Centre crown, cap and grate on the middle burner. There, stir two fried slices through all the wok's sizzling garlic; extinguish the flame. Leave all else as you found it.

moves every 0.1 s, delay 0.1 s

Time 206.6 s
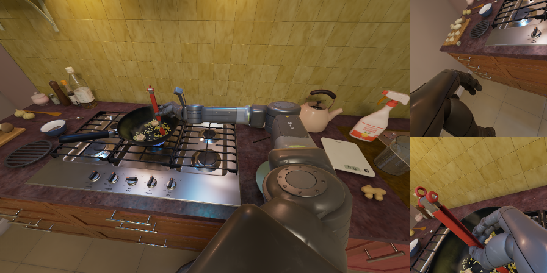C542 R446596397407537501503505600006t516536624i524557625m506557624r490543556l478542551e563569350 L380586246500600500572500430068t515495625i524412625m507411626r490459566l478461559e388553151 E454542

R481498461
R468499470
R460499482e464511508
R457499497e457506509
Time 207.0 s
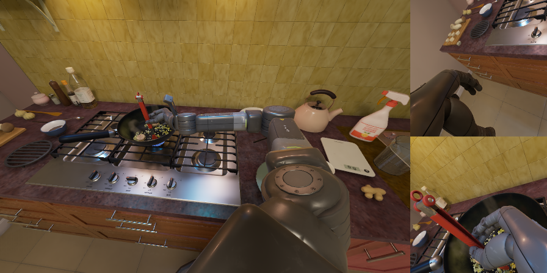C542 R440595383407537501503505600006t515536624i524556625m506558625r490543556l478542551e561573350 L380587246500600500572500430068t515495625i524412625m507411626r490459566l478461559e389553151 E454542

R459500511
R467500524
R478499534
R494498541t503514495i498491497
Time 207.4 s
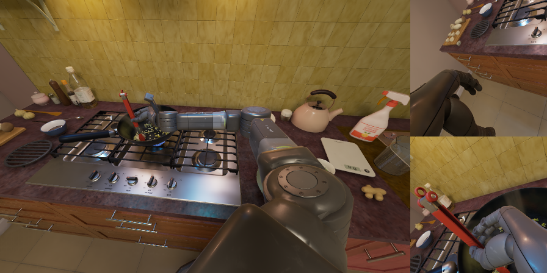C542 R423596386407537501503505600006t516536624i524557625m506557624r490543556l478542551e544575353 L380587246500600500572500430068t515495625i524412625m507411626r490459566l478461559e389553151 E454542

R510498542
R526497533e513489502
R538498520e528489500
R541498501
